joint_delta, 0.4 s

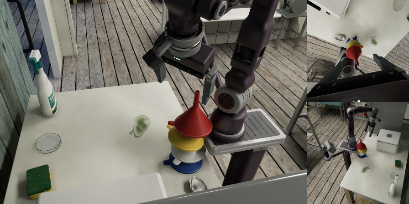R joints 56 -5 92 100 -5 101 173, 293 58 352, -20 -33 -92, 68 -72 12, 110. Camera 487 527 692, -20 -77 -61, -97 23 3

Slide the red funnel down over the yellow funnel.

R556500556491501504500500
